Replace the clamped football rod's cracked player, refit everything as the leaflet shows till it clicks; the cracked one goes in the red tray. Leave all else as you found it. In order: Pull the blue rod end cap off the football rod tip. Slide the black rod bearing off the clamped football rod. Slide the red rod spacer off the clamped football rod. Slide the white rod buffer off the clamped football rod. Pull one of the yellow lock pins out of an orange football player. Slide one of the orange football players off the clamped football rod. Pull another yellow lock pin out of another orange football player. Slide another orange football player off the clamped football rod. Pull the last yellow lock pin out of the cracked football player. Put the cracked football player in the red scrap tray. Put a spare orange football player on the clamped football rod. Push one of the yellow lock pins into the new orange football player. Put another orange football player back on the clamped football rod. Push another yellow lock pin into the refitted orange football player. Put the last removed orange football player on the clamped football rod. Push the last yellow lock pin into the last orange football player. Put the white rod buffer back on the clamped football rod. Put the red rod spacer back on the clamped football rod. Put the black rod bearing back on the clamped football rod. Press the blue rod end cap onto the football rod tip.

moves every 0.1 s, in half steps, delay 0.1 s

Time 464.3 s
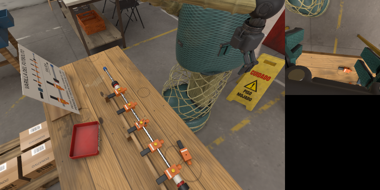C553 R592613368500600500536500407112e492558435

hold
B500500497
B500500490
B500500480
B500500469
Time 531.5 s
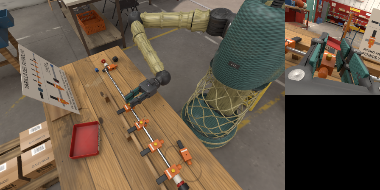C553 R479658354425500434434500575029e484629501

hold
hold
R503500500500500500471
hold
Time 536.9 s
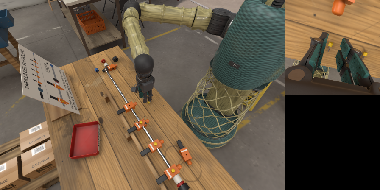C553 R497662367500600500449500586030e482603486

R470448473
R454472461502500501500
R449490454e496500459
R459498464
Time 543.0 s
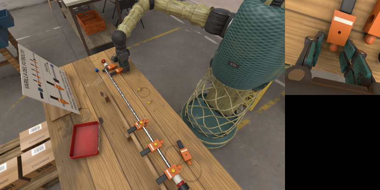C553 R461682443500600501449499586050e510617552

hold
hold
hold
hold
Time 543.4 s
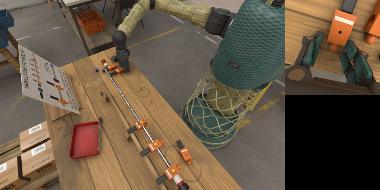C553 R461682443500600500449500586050e510618552

hold
hold
R501498498
R501498498
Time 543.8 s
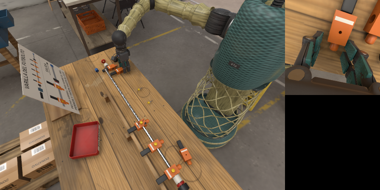C553 R461682443500600500449500586050e510618552

hold
hold
R501484498
R501468498500500500486
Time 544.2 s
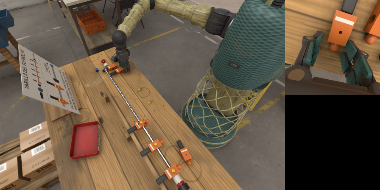C553 R461681443500600500449500586050e510617552

R506450492499500502500
R513438480496500505500
R526442455492498511500
R539456432487498518500
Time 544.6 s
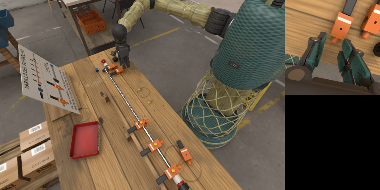C553 R464669438496600497448501586036e510616551

R547464418487498520500e481494478
R549464412484498521500e478492473
R551466408483496522500e475488466
R551466411483496522500e473486462
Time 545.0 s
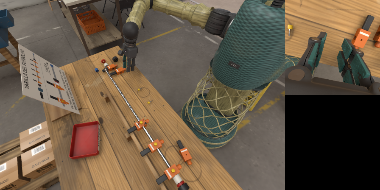C553 R474661419480597486446501584036e505613545

R551466408482498521500e469490454
R548466409480498523500e469488452
R545470406479496524500
R541474406478496526500
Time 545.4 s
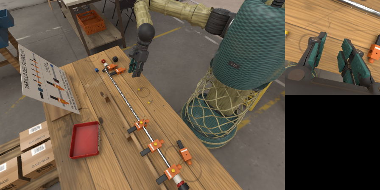C553 R485654399464589473444503583036e498610534

R532482407478498529500
R525490409477496530500
R518496416477496530500
R513500420477496530500
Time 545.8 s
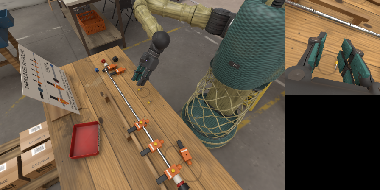C553 R490651379446574459442503581036e490608519

R510504423477496530500e473518432
R509502422477496530500e473524432
R509502422476496529500
R509504422476498532500
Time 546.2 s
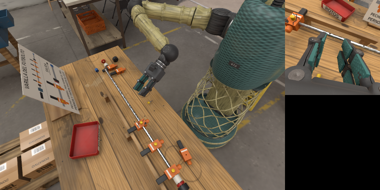C553 R492652362434552446439503579036e484612503

R509504422476498532500
R509504422476496532500
R509504424477496530500
R509504424477498530500
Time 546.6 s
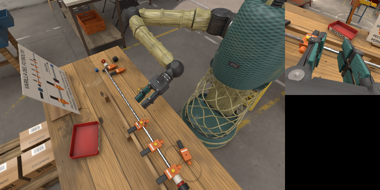C553 R495653345426526438436502577036e480618485

R509502427477498530500
R509504434481498528500
R506504452487498520500
R503502472490498513500
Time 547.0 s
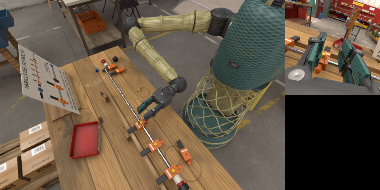C553 R497653331424504435435500576036e479624469

R501502488
hold
hold
hold
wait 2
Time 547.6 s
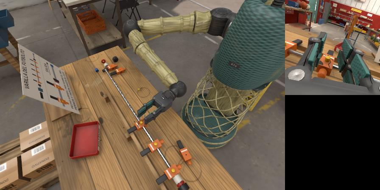C553 R497653330425500434434500575036e479625467

hold
R497500500
Re501508506
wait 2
R498510493500500500493
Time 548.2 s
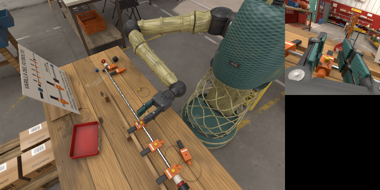C553 R496653330425500434434500575036e479626468

R494516488
R493520490
R496518495
R500512497
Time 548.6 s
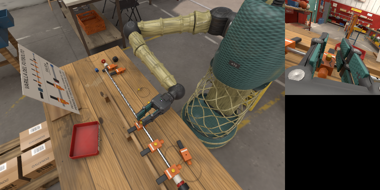C553 R495657328425500434434500575029e480628466

hold
hold
R503498500500500500471
hold
